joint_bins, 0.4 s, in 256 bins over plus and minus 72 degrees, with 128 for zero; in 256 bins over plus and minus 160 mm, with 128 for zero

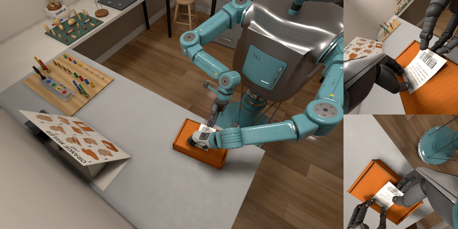R joints 87 13 -89 101 54 -80 -113, 533 26 116, 81 33 -48, -44 -18 -88, 24, tips 15 27 124, 21 67 125, 4 67 124. L joints 95 20 -101 58 116 -45 -41, 636 64 90, 1 -1 -100, -39 92 -1, 32, tips 16 -25 124, 21 -72 126, 4 -72 126. Torso joints 239. Base. Camera 918 262 853, -32 -45 -83, -77 64 -5

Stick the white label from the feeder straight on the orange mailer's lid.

128 129 128 130 128 127 129 64 128 128 128 128 128 128 128 128 129 128 128 128 128 128 128 128 99 127 130 128 128 128 128 128 128 128 128 128 128 128
